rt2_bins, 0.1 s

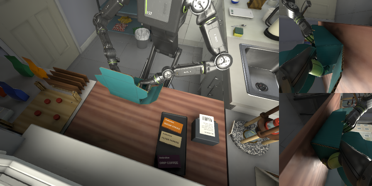R 470 -102 29, 76 2 -65, -4 100 -2, 4, tips 15 38 123, 20 56 123, 4 57 124, -13 57 121, -28 59 109. L 451 108 44, 72 2 -70, -1 100 1, 3, tips 15 -36 123, 21 -56 126, 5 -52 125, -11 -50 120, -27 -51 109. Base. Camera 851 352 770, -47 -30 -83, -53 85 -1

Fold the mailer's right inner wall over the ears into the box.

0 128 128 128 128 128 128 255 128 128 128 128 128 128 128 128 128 128 128 128 128 128 128 124 130 141 123 139 132 157 128 137 128 128 121 128 128 119 128 128 119 129 128 119 128 128 128 128
